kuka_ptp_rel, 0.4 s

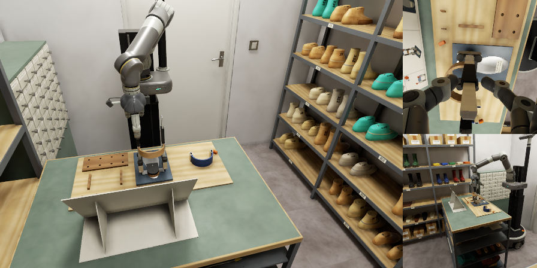R joints -31 40 -54 92 12 78 127, 636 -63 266, 0 0 -100, -100 0 0, 37, tips 0 -31 176, 30 121 161, 0 29 178, -30 123 159. Torso joints 863. Base. Camera 1594 -71 858, -80 25 -55, 27 96 4

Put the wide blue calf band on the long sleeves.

PTP_REL {A1 0.39, A2 -0.10, A3 -0.02, A4 -0.18, A5 -0.21, A6 0.26, A7 -0.35}
SET_index({index_x 0.0, index_y 2.2, index_z -1.4})
SET_ring({ring_x 0.0, ring_y 1.7, ring_z -0.5})
